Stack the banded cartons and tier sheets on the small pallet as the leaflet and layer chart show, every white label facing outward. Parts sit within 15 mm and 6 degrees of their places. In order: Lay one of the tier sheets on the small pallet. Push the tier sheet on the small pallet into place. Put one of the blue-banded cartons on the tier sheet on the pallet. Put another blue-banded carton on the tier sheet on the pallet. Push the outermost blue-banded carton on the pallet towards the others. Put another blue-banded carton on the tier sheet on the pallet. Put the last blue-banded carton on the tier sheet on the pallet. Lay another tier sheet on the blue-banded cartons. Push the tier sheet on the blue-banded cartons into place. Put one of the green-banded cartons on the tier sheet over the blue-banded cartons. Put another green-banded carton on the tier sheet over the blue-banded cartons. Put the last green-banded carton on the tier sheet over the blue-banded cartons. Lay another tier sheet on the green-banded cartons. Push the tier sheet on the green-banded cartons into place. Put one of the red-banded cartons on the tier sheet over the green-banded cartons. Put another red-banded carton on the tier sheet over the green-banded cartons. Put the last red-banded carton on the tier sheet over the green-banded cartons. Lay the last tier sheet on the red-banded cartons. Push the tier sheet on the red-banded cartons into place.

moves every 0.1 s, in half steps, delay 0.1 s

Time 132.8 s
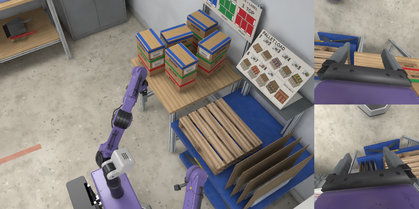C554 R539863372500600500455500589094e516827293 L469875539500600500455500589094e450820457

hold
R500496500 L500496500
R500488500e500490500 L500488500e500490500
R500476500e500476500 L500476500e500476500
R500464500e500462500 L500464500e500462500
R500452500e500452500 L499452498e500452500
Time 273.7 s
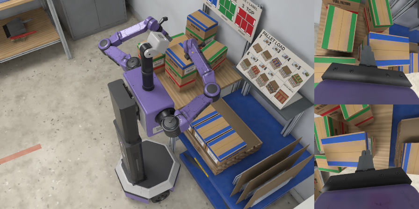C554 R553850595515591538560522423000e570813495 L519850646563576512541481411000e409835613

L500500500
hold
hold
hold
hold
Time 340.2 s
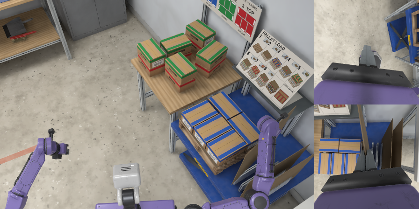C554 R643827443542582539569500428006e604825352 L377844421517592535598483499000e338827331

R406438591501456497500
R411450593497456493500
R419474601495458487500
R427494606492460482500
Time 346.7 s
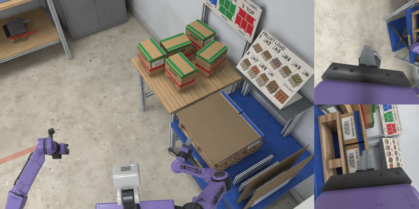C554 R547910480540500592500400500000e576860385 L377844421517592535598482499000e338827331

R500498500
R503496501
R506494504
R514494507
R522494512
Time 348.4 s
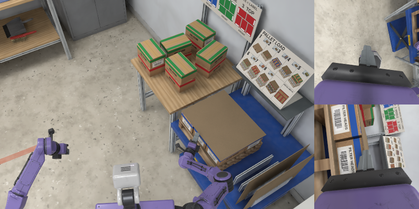C554 R559909487540500592500400500000e578858384 L377844421517592535598482499000e338827331

R494494496
R486488493 L503500501
R471476488497504503500 L506502508
R457468490493506509500 L511506517503502501500
R446464496487512516500 L518510534506502500500
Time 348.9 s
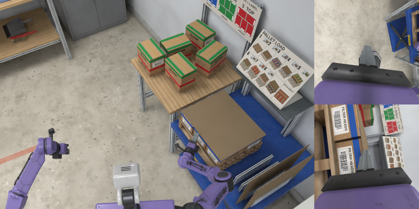C554 R557907486541501591501400501000e579857384 L378844422517592535598482499000e338827333

R441468505481516523500 L526514546509502501500
R438470513480520530500e468494528 L534518560511502500500
R438474517478520535500 L538520566513502499500
R437476520477520538500 L543522571513502499500
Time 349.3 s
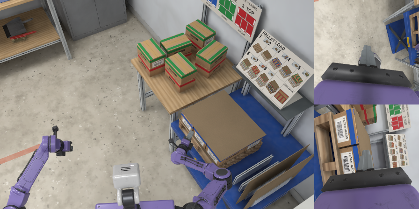C554 R547901486548516586515402509000e575855388 L382847430517591538598483497000e339826339

R438476522478520540500 L543522571514502498500
R436474522478520542500 L543522573514502498500
R436474522480520541500 L542522576514502498500
R436472522481518543500 L544522575514502498500
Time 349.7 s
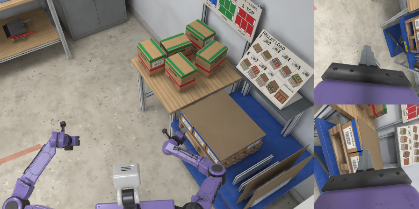C554 R538898490551535578536408517000e569854393 L388850440518588544598482495000e340825345

R436474522484516544500 L545522577515502500500e518510558
R434474523486514545500 L546522578515502500500
R432474524487514547500 L548524580515502500500
R430472525490514548500e449496519 L546524580514502498500
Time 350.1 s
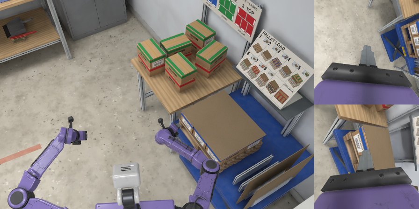C554 R526893494547556568562424521000e559851399 L396855454519584551598483492000e344827358

R431470527492512549500e450500516 L547524582516502498500
R430470525497510549500 L547524582517502499500
R428472526498510548500 L551524585517504499500
R426472526501508549500 L551526585517504499500
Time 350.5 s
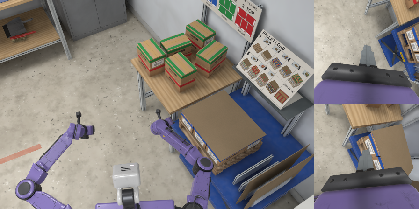C554 R514888499533571562582445519000e550851402 L404859468520579557598483489000e350828368

R425470527503506549500 L552526589517504499500
R425468529506504550500 L551528591517502499500
R423468528507504549500 L554526592517502499500
R421468529511502547500 L554526592519502499500
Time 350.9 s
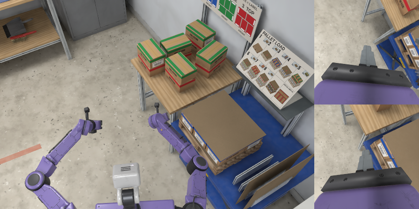C554 R502883503515577563594470514000e544851403 L413864483522574563598483485000e358831378

R419468529516500548500 L554528594519504499500
R417468530519500546500 L556528598519504499500
R417466530521498545500e478506500 L557530600519502499500
R421468529521496541500e481500501 L555528596519502499500
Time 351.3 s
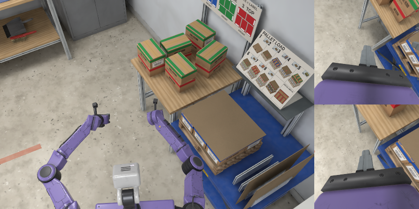C554 R488878508495572569599495512000e538852403 L422868498524568570597484482000e370835388

R431470527521496535500 L548526584517502499500
R445476519517496525500 L538518564513502499500
R462484512514496518500 L525512544511502500500
R479490507e498500501 L513506525506500500500
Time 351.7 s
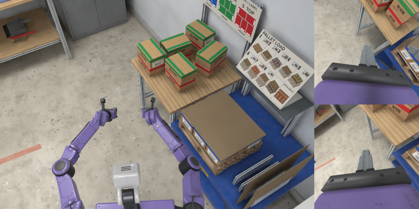C554 R477873513481562576598513514000e535852403 L430873512526562574597485479000e382838395

hold
hold
hold
hold
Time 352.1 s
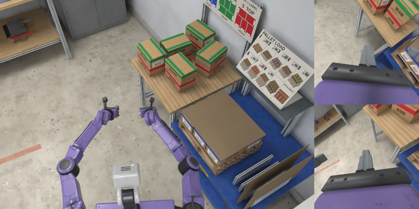C554 R475873513478560577598515516000e535852403 L431873514526560576597485479000e384839395

B503500502
B511500508
B524500518
B537501527
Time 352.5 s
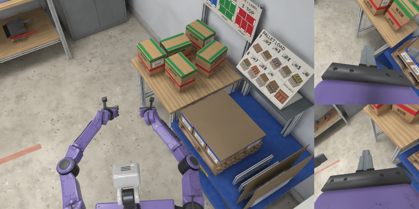C554 R474872514477559577597515517000e535852405 L430873515525560576597486479000e383839396

R494508507 L494508507 B549502536
B558502541
B564502544
R498500501 B566503547
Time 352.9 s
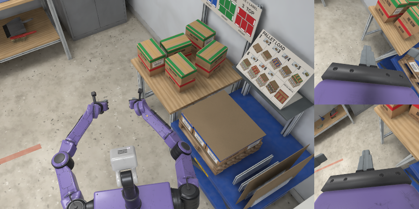C554 R449873535469560574595515527000e520852437 L406873531517560578598485490000e371839409

B567503550
B565503547
B559502541
B551502537
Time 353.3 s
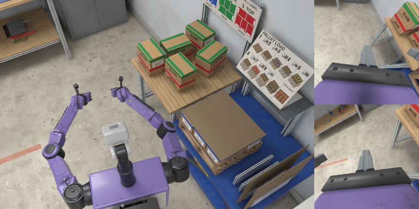C554 R416873557460560569590515540000e500852468 L374873547506560580599485504000e356839421

B541501529
B529501521
B515501510
R505494496 L506494498 B508500500
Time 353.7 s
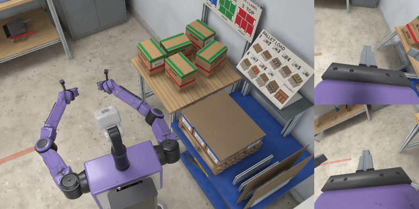C554 R396873567455560566587515547000e489852482 L355874554500560580598485511000e348839426

R507494495 B511500485
L506496500 B522500471
R503506507 L503506507 B534499456
R503510512 B545498443
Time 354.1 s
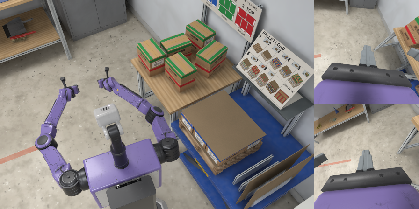C554 R404871574458559569589515542000e494852488 L362872563504559580599485506000e349839441

L504506509 B554497433
B560496427
R504500500 B563496422
R504502500500502500500 L504500500 B564495420
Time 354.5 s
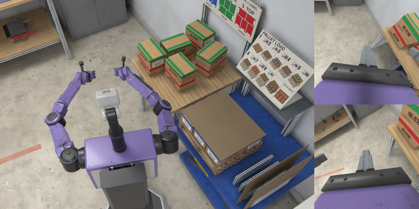C554 R437872604472560575596515524000e509852501 L393873601519560578598485487000e358839484

B563496422
B560496426
R501498497 B554497434
B546497442
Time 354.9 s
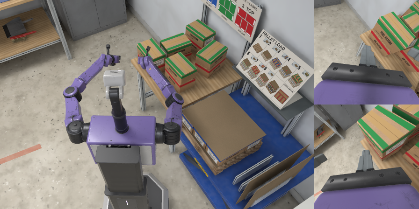C554 R480873628489560579599515503000e527852511 L436874634535560572593485467000e376839526

L498496496 B536498456
R497494497 L496494495 B524499470
R494494496 B512499486
R490494498502498499500 L490494496
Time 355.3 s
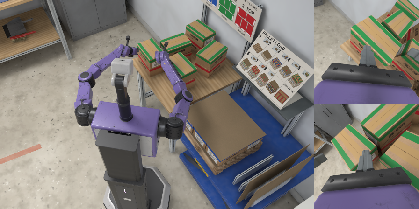C554 R505873636498560580598515491000e536852515 L462874648543560567589486456000e387839544

R491494495
hold
hold
hold
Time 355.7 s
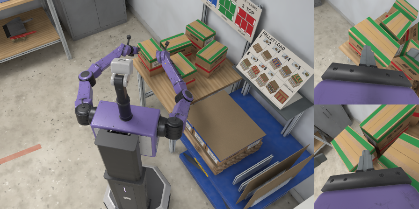C554 R504872636498559581599515492000e536852515 L461873647543560567589485456000e387839544

hold
hold
B501500498
B507500490
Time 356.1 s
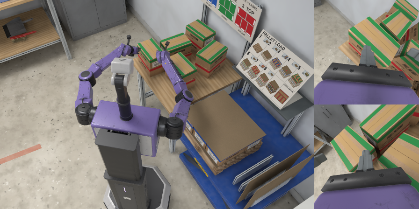C554 R504873636498559580599515492000e536852515 L461873648543560567589485456000e387839544

B518500476
R505504502 L505502502 B530499461
L509506505 B541498449
R509506505 L509506505 B549498438
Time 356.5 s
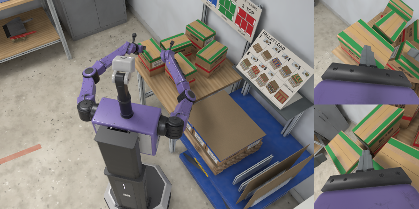C554 R521872639505559581598515484000e546852516 L480873654549560564585485449000e400839561

R505502502 B554497431
R504500498 L504500500 B557496425
B558496423
B557496426
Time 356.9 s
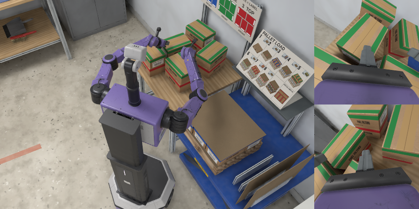C554 R566873643521559578592515464000e566852517 L529873666561560552572485433000e433839591

B552497432
B545497440
L495496498 B536498453
R497494497 L494494496 B526499466
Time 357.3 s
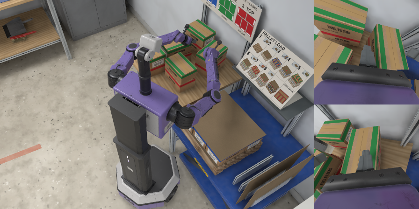C554 R608873638534560573584515448000e582852514 L576874667569560540559485420000e465839610

R495494498 L493496499 B514500483
R492496501
R490494502 L489494500
L493494499
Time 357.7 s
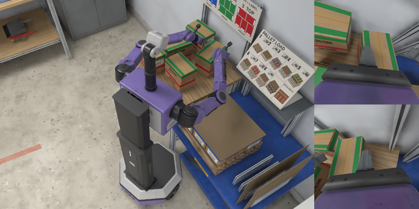C554 R617873636537559571582515445000e585852514 L586874667571560537555485418000e470839613

hold
hold
hold
hold
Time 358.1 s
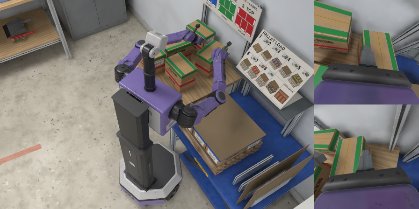C554 R617873636538559571582515444000e585852514 L586873667571560537555485418000e470839613

hold
Re507490497
Re517472495
Re523458493
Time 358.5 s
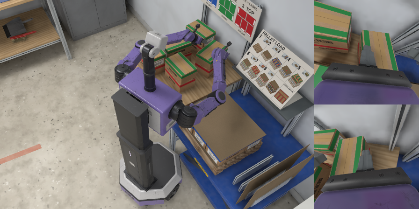C554 R617873636538559571582515444000e585852514 L586873666571560537555485418000e470839613

Re525446492
Re521444493
Re518440497
Re513438501
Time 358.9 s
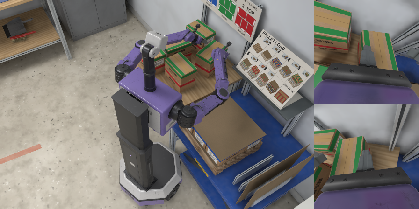C554 R617873636538559571582515444000e589842513 L586873666571560537555485418000e470839613

Re509438501
Re504440505
Re500440504 Le500500500
Re494440507
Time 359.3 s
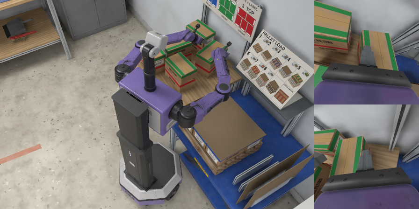C554 R617873636538559571582515444000e590834513 L586873666571560537555485418000e470839613

R502500499
hold
hold
R499500498
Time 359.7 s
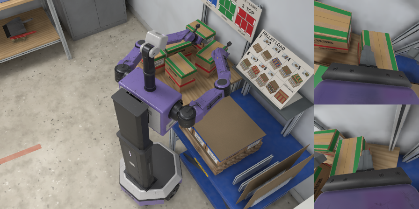C554 R617873636538559571582515444000e590827514 L586873666571560537555485418000e470839613

hold
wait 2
R495500504 L495500504
R490504508500498500500 L490504506
R484518513 L483518511500498500500
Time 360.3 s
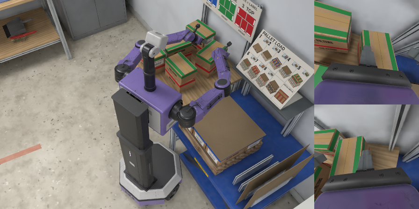C554 R617873636538559571582515444000e589827514 L586873667571560537555485418000e469839613

R481534517500496500500 L481534512
R484554513 L487556510
R490568508 L495568504
R493570505 L502568499
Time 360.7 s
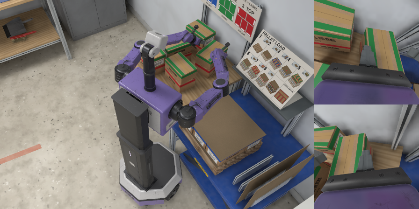C554 R614879638536559572583515446000e587831517 L583879669571560538556485418000e468842613

R494560507 L506560493
R496540506 L506540493
R492524506 L505522491
R489508509 L512508488
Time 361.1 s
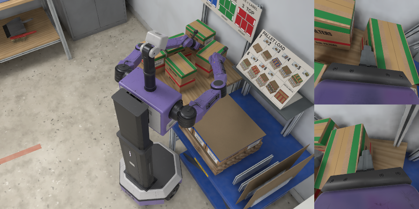C554 R613888639536559572583515446000e585836519 L584888668571560538556485418000e469845612

R482502514 L518504482
R484500513 L517500484
L515500485
L514500486499502498500
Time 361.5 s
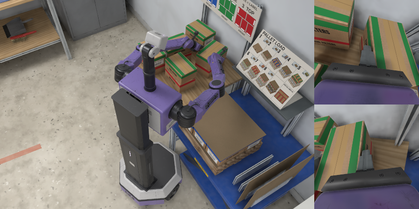C554 R612889640537560571582514445000e583836520 L585889667570560539557486419000e471845612

R489500509
hold
hold
R487490505 L509492485
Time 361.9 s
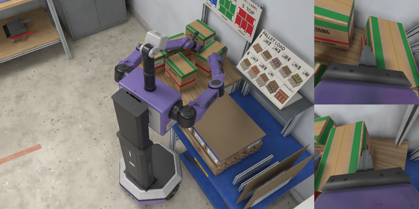C554 R612889640538560571582514444000e583836520 L585889667570560540558486419000e471845612

R486480502 L509482479
R485466485 L507468465497506499500
R482454462503498501500 L507454443498508496500
R485454428503498503500 L511452413498512494500
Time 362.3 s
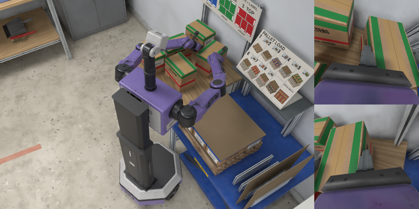C554 R612886638538560570582514444000e587832517 L585886664570560539557486419000e468844613

R489466401505500502500 L518462386498514494500
R496480380504500505500 L524478366496516495500
R500492370504500505500 L529490356496518495500e490514502
R501496363505500507500e562478372 L529494351495520493500e496516500
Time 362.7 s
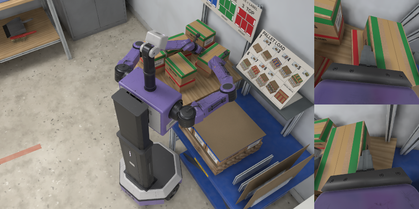C554 R613882619539560570580515442000e599826500 L587883647572560534552484416000e464843615

R501498361506500504500 L530496349497520493500e503518497
R501496361506500504500 L529494347497520493500e508514494
R502498360504500505500 L529496347495520493500
R502496360505500507500 L529496347495520493500
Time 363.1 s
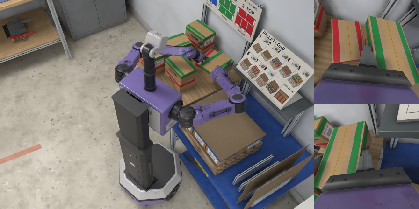C554 R614883598540558571579517441000e606824483 L590883627576560527545483413000e464845614

R502498360504500505500 L528496348495520493500
R502498360506502504500 L528496348497520493500
R502498365506502504500 L526496348495520493500
R502498374 L525496357496518495500
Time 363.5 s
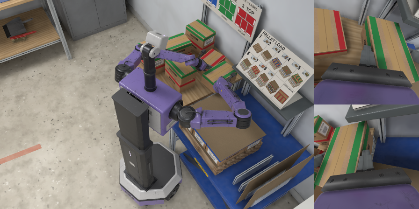C554 R617883571541558571577520439000e607826453 L594884601579559518536480409000e469847612

R500498390504500505500 L522496372496516495500
R498496418 L519494399498514494500
R495496446 L513494427
R492496475 L509492455
